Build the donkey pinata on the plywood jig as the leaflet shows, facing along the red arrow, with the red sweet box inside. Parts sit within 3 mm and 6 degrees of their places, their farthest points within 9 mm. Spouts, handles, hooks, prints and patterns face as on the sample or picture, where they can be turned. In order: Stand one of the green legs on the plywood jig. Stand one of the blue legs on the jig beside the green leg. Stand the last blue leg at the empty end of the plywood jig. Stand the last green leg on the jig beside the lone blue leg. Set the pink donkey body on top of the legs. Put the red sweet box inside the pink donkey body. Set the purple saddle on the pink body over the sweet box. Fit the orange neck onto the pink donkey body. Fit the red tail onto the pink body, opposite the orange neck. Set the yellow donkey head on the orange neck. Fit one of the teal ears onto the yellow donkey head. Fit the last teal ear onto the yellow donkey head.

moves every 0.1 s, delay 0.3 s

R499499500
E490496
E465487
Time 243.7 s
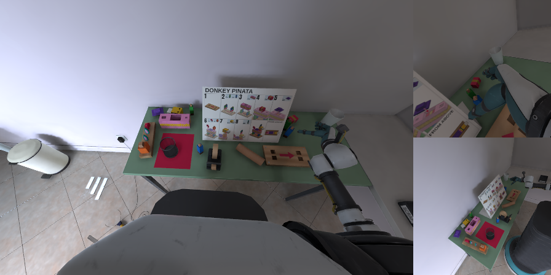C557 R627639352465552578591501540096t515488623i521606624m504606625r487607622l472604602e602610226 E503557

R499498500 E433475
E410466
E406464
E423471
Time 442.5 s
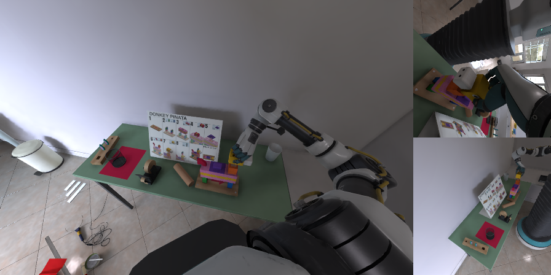C546 R532626339453588513476502403029t515517624i515576625m506545562r490543556l478542551e601587294 E475546

hold
hold
R499499500
R499500501
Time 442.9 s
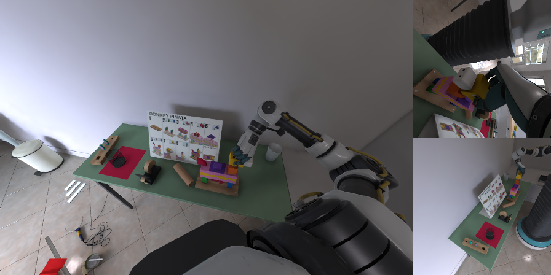C546 R532626338453587512477501403029t515517624i515576625m506545562r490543556l478542551e602587293 E475546

hold
hold
hold
R499499499500500499500
R499502499
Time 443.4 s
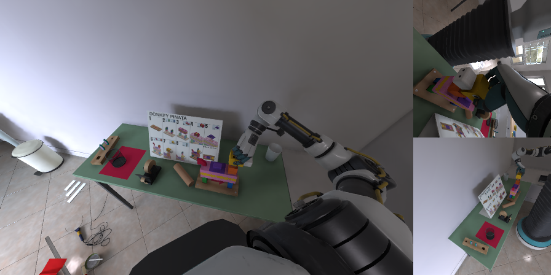C546 R532627339453587512477501403029t514517624i515576625m506545562r490543556l478542551e601588293 E475546

R499504499499499499500
R499504499
R498504499
R499504499
R499504499
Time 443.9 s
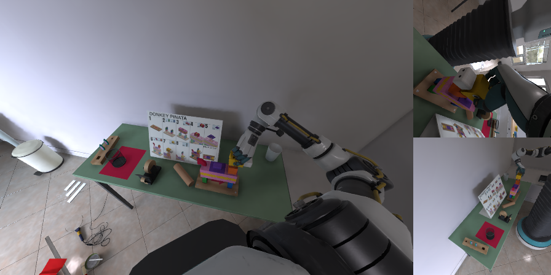C546 R532628339454588512477501403029t514517624i515576625m506545562r490543556l478542551e600590293 E475546

R499504500
R499504500
R499504500
R499505500
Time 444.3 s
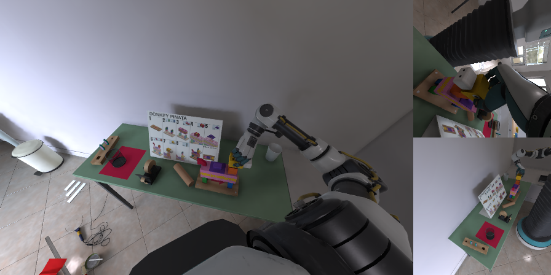C546 R532630338454588511478501403028t514517624i515576625m506545562r490543556l478542551e599592293 E475546

R499498500
Rt504526494i503474494
hold
hold
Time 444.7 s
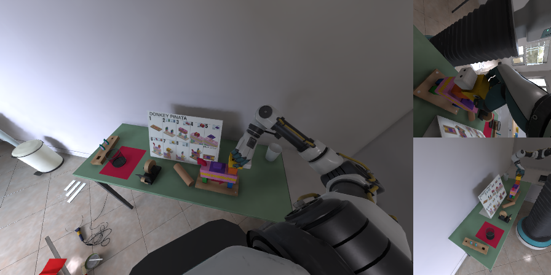C546 R532632339454588511478501403028t514517624i515576625m506545562r490543556l478542551e599593293 E475546

R499498499
hold
Rt502528493i504473493
R499500499
